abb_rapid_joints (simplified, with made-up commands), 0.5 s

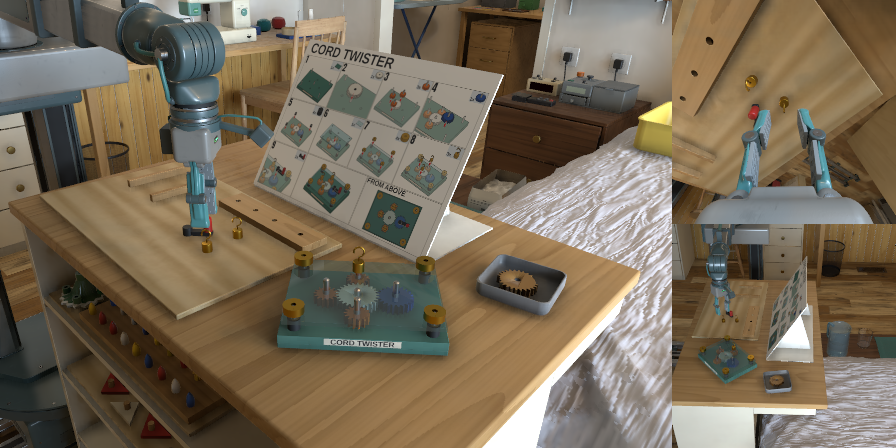R joints -2 84 92 92 0 -84 142, 690 28 75, 0 0 -100, 65 -76 0, 35. Torso joints 675. Base. Camera 1342 -390 430, -61 66 -44, 73 69 2
MoveAbsJ [-2.5,84.5,91.9,91.9,0.0,-84.4,141.9], v10, fine, tool0;
g_MoveTo 34.9;
Set_torso [674.5];
Set_base [0.0,0.0,0.0];

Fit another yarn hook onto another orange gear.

MoveAbsJ [-2.5,81.2,94.2,94.2,0.0,-81.2,142.4], v80, fine, tool0;
Set_base [0.0,-0.2,0.0];
